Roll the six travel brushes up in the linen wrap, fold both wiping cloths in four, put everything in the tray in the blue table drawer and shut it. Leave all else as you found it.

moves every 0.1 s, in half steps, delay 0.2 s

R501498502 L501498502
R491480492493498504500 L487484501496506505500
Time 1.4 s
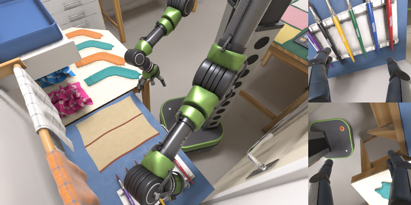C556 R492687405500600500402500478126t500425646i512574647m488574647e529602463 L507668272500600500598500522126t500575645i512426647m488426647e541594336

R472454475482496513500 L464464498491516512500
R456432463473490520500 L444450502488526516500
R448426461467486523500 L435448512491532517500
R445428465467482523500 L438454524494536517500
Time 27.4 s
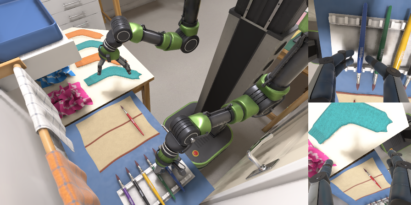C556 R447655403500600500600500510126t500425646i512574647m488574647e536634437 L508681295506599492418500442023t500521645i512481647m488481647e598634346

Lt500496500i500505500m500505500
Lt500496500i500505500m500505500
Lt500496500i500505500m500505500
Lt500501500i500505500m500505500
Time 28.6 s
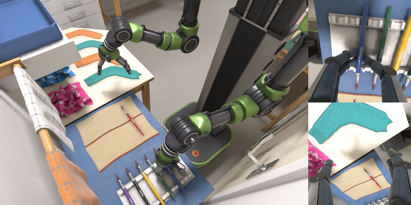C556 R447655403500600500600500510126t500425646i512574647m488574647e536634437 L508681295506599492418500442009t500514645i512488647m488488647e598634346

hold
L502496501
L502488501
L502478501
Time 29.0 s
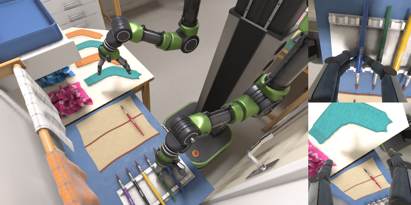C556 R447655403500600500600500510126t500425646i512574647m488574647e536634437 L508681295506599492418500442008t500514645i512488647m488489647e598634346

L499460502
L494448508
L479450529
L463464552
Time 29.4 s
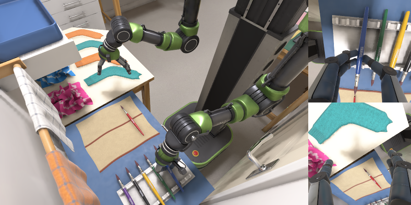C556 R447655403500600500600500510126t500425646i512574647m488574647e536634437 L508676295506600492418500442008t500514645i512489646m488490647e597634346

L450478570
L444488575
L444492575
L445496577
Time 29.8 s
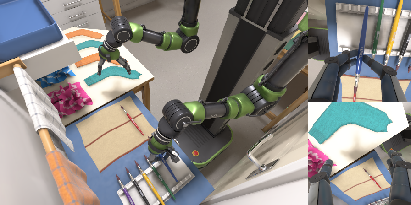C556 R447655403500600500600500510126t500425646i512574647m488574647e536634437 L500670306506599492418500442008t500514645i512489646m488490647e592634345

L445496577
L444498575
L444498575
L444500575
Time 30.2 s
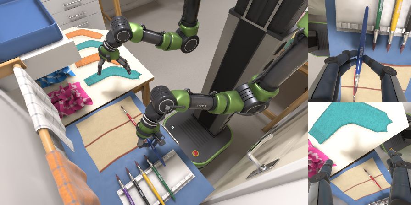C556 R447655403500600500600500510126t500425646i512574647m488574647e536634437 L489670320506599491418500442008t500514645i512489646m488490647e584633345

L445502577
L447504575
L447504575
L445506574
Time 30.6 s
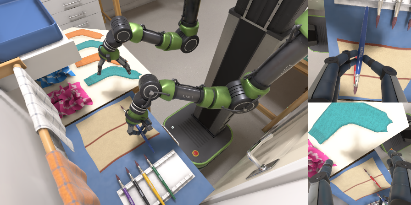C556 R447655403500600500600500510126t500425646i512574647m488574647e536634437 L480670332506599492418500442008t500514645i512489646m488490647e577631346

L445508574
L447514570
L462528554
L478542534
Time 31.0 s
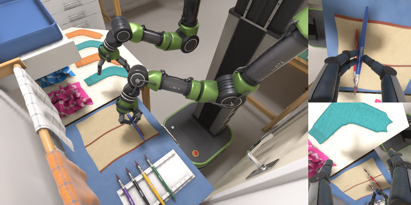C556 R447655403500600500600500510126t500425646i512574647m488574647e536634437 L469671345506599492418500442008t500514645i512489646m488490647e567628350

L492542514
L499534504
L502518501
L503508500
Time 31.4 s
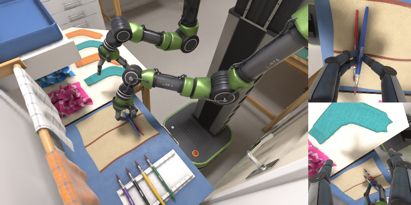C556 R447655403500600500600500510126t500425646i512574647m488574647e536634437 L465678351506599492418500442008t500514645i512489646m488490647e561626353

hold
hold
hold
Lt500493498i500506498m500505498
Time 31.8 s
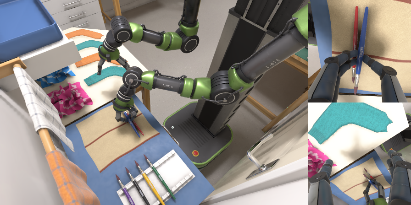C556 R447655403500600500600500510126t500425646i512574647m488574647e536634437 L465680351506599492418500442008t500514645i512489646m488490646e561626353

Lt500498499i500502499m500502499
Lt500501500i500499500m500499500
Lt500502500i500498500m500497500
Lt500503500i500497500m500496500
Lt500504500i500496500m500495501
